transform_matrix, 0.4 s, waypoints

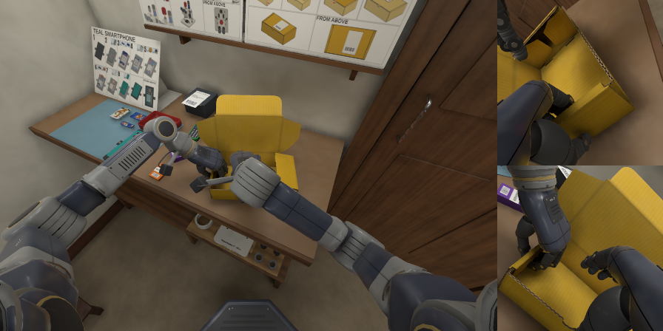R 455 30 114, 16 3 -99, 98 14 16, 96, tips 15 -12 123, 21 106 124, 4 106 125, -13 105 122, -28 103 103. L 527 122 24, 7 -1 -100, 3 100 -1, 3, tips 16 -41 121, 21 -59 124, 4 -60 123, -13 -60 121, -28 -61 108. Base. Head 0 50. Camera 113 6 587, 64 0 -77, 0 -100 0
right matrix: -0.143 0.977 0.157 0.455 0.990 0.140 0.027 0.030 0.005 0.159 -0.987 0.114; gripper: 0.096; thumb: 0.015 -0.012 0.123; index: 0.021 0.106 0.124; middle: 0.004 0.106 0.125; ring: -0.013 0.105 0.122; little: -0.028 0.103 0.103
left matrix: -0.997 0.028 0.073 0.527 0.028 1.000 -0.008 0.122 -0.073 -0.006 -0.997 0.024; gripper: 0.003; thumb: 0.016 -0.041 0.121; index: 0.021 -0.059 0.124; middle: 0.004 -0.060 0.123; ring: -0.013 -0.060 0.121; little: -0.028 -0.061 0.108
base: 0.000 0.000 0.000
head: -0.001 0.871

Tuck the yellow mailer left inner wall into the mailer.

right matrix: -0.088 0.991 0.100 0.485 0.996 0.088 0.011 -0.025 0.002 0.100 -0.995 0.109; middle: 0.004 0.107 0.125; ring: -0.013 0.107 0.121; little: -0.028 0.104 0.103
left matrix: -0.997 0.025 0.069 0.527 0.025 1.000 -0.002 0.121 -0.069 -0.001 -0.998 0.017; gripper: 0.000; thumb: 0.020 -0.069 0.105; index: 0.020 -0.044 0.117; middle: 0.004 -0.054 0.121; ring: -0.012 -0.058 0.120; little: -0.027 -0.061 0.109
